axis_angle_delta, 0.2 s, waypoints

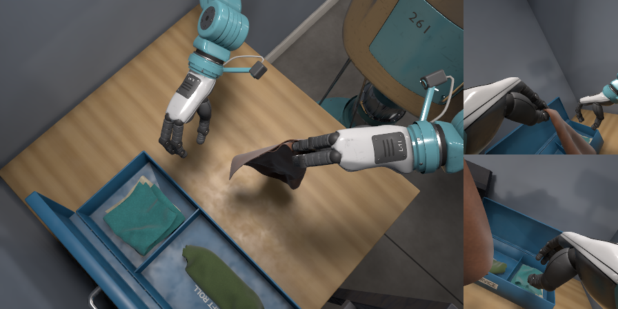R 564 -205 1073, 36 35 -87, 93 -8 35, 33, tips 15 23 124, 21 70 125, 4 71 125. L 491 -30 1251, 33 -55 -77, -74 34 -57, 0, tips 13 -40 125, 22 -50 126, 4 -50 126. Base. Camera 682 9 1773, -22 -20 -96, -69 72 1

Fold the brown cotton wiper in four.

right position: -0.1 -0.2 -0.5; rotation: -0.52 0.76 -0.40 0.7; gripper: 3.3; thumb: 0.0 0.0 0.0; index: 0.0 0.0 0.0; middle: 0.0 0.0 0.0
left position: -0.1 -0.1 0.2; rotation: 0.73 -0.66 0.20 0.8; thumb: 0.4 -1.9 -0.7; index: -0.3 1.3 -0.6; middle: 0.1 0.6 -0.3
base: 0.0 0.0 0.0
